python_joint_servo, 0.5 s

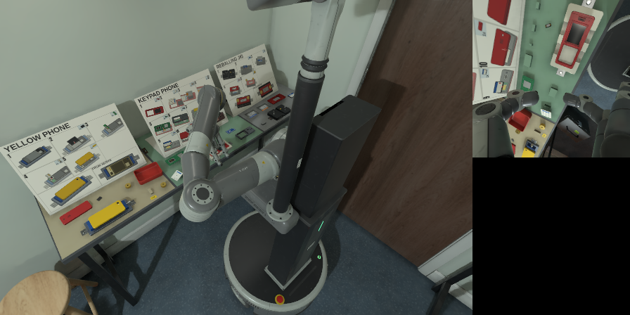R joints -96 87 -112 141 -55 -117 -24, 412 154 99, 25 10 -96, -92 -28 -27, 41, tips 0 -33 158, 30 124 158, 0 31 160, -30 124 158. Torso joints 657. Base. Camera -309 568 859, 53 -46 -72, -65 -76 0
arm.servo_j([-1.670, 1.510, -1.954, 2.469, -0.967, -2.040, -0.422])
arm.gripper.move(0.041)
arm.move_thumb(0.000, -0.033, 0.158)
arm.move_index(0.030, 0.124, 0.158)
arm.move_middle(0.000, 0.031, 0.160)
arm.move_ring(-0.030, 0.124, 0.158)
torso.move(0.657)
base.move(0.000, 0.000, 0.000)

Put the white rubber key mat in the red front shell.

arm.servo_j([-1.653, 1.601, -1.995, 2.456, -0.837, -2.202, -0.298])
arm.move_thumb(0.000, -0.034, 0.158)
